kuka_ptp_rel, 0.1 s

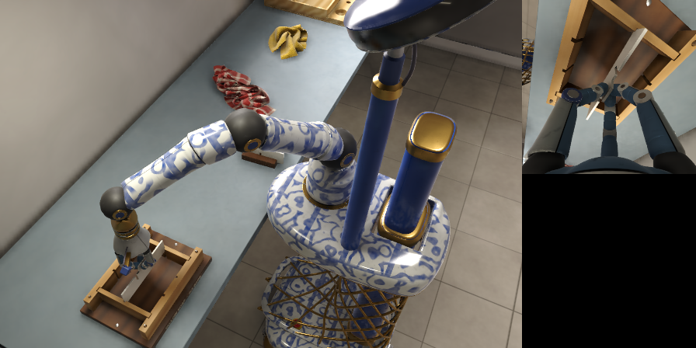R joints -59 48 -10 70 10 64 48, 401 463 119, -2 1 -100, 100 0 -2, 0, tips 0 -9 146, 5 5 146, -5 5 146. Torso joints 583. Base. Camera -184 900 1232, 30 -58 -76, -89 -46 -1

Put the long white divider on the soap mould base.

PTP_REL {A1 -0.08, A2 0.10, A3 0.03, A4 0.22, A5 0.01, A6 -0.33, A7 0.06}
GRIP(34.3)
